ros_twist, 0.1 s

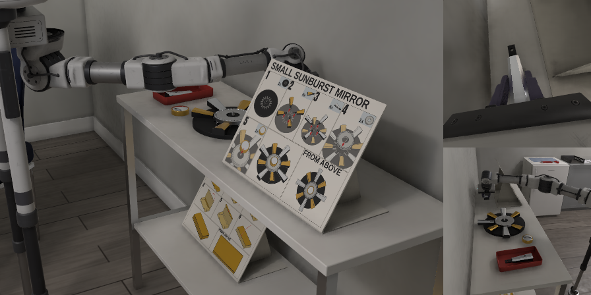R 861 -484 64, 8 -62 -78, -100 -9 -2, 32. Base. Camera -85 -1776 698, 41 82 -39, 89 -45 0

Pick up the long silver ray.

twist: {linear: {x: 0.002, y: 0.191, z: 0.045}, angular: {x: 0.29, y: -0.06, z: 0.59}}
gripper: {position: 0.000}
cmd_vel: {linear: {x: 0.000, y: 0.000}, angular: {z: 0.00}}
